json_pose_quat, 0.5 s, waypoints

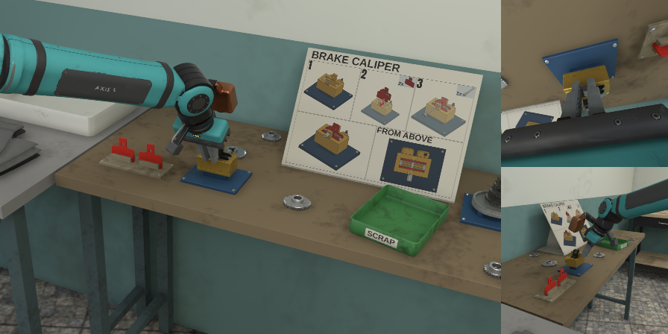R 506 -425 79, 47 -15 -87, 32 95 0, 11. Camera -722 -552 699, 89 2 -46, 5 -100 5
{"arm": {"position": [0.506, -0.425, 0.079], "rotation": [0.251, 0.156, 0.955, -0.040], "gripper": 0.011}}

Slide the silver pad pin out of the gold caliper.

{"arm": {"position": [0.478, -0.415, 0.079], "gripper": 0.000}}
